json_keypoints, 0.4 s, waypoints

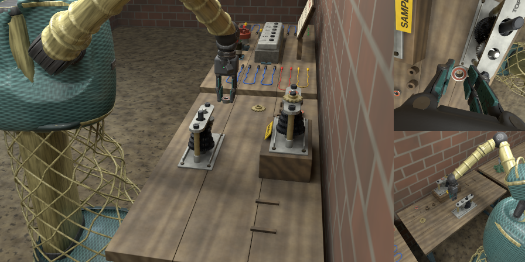R 633 -85 188, -1 1 -100, -99 15 1, 32. Base. Camera 663 -1577 784, -8 89 -44, 100 8 -3
{"arm": {"points": [633.6, -85.9, 308.3, 658.6, -88.5, 188.1, 606.9, -80.9, 188.5]}, "base": [0.0, 0.0, 0.000]}

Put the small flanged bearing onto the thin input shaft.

{"arm": {"points": [563.6, -127.7, 319.8, 580.8, -129.9, 199.5, 542.3, -123.9, 200.2]}, "base": [0.1, 0.1, 0.000]}
